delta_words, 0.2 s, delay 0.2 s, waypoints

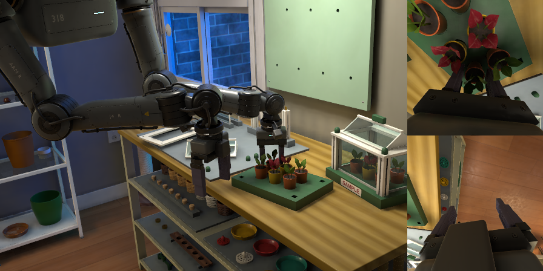R -12 467 1008, 0 100 0, -59 0 -81, 94. L 184 582 1376, 0 100 0, -99 0 11, 49. Base. Camera 643, -2 32 95, 100 7 0

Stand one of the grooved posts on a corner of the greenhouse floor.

R up 1 L up 80 away 10 tipaway 0 B500500500
